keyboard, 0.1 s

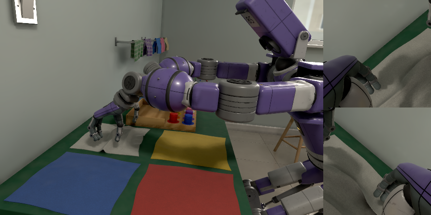R -124 339 917, 0 100 0, -100 0 2, 48, tips 15 16 124, 21 78 125, 4 79 125, -13 79 122. L -160 339 740, 0 100 1, 96 0 -27, 48, tips 15 -15 124, 21 -78 125, 4 -78 125, -13 -79 122. Base. Camera 385, 2 29 96, 100 -6 0

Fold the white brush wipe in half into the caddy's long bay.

R> a3 r1 x1 L> a1 r1 w1
